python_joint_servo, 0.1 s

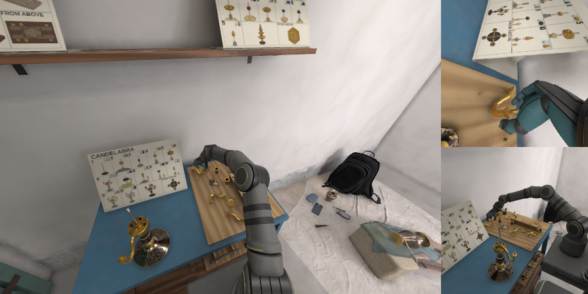R joints 24 57 36 65 -20 32 -49, 674 0 74, 17 -26 -95, 69 72 -8, 21, tips 13 16 104, 13 63 105, 5 37 62. Torso joints 460. Base. Camera 22 127 708, 76 -29 -59, -36 -93 0
arm.servo_j([0.413, 1.001, 0.625, 1.133, -0.356, 0.552, -0.864])
arm.gripper.move(0.021)
arm.move_thumb(0.013, 0.016, 0.104)
arm.move_index(0.013, 0.063, 0.105)
arm.move_middle(0.005, 0.037, 0.062)
torso.move(0.460)
base.move(0.000, 0.000, 0.000)

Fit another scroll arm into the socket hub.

arm.servo_j([0.413, 1.001, 0.624, 1.138, -0.357, 0.545, -0.862])
arm.move_thumb(0.013, 0.015, 0.104)
